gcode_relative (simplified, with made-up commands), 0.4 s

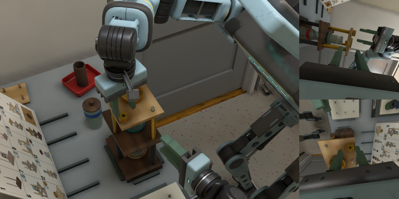R 585 -47 320, 0 0 -100, 99 15 0, 36. L 527 69 272, 24 -97 0, -1 -1 100, 36. Camera 793 544 1066, -28 -59 -75, -90 43 -1

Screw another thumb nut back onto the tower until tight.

T1 G91 G1 X1.4 Y1.1 Z-7.3 A0.0 B0.1 C1.6 S36.1
